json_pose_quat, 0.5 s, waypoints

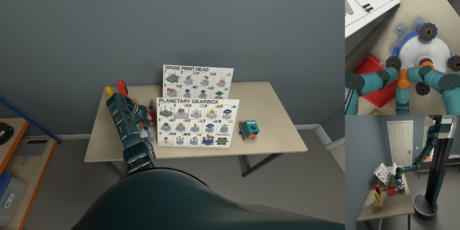R 562 45 125, 2 0 -100, -7 100 0, 16, tips 0 -16 153, 14 8 153, -14 8 152. Base. Camera 100 -17 861, 55 -13 -82, -23 -97 0
{"arm": {"position": [0.562, 0.045, 0.125], "rotation": [0.009, -0.033, 0.999, -0.001], "gripper": 0.016, "thumb": [0.000, -0.016, 0.153], "index": [0.014, 0.008, 0.153], "middle": [-0.014, 0.008, 0.152]}, "base": [0.000, 0.000, 0.000]}

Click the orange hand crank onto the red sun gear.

{"arm": {"position": [0.548, 0.036, 0.125], "rotation": [0.006, -0.087, 0.996, 0.001], "index": [0.014, 0.009, 0.153], "middle": [-0.014, 0.009, 0.152]}, "base": [0.000, 0.000, 0.001]}
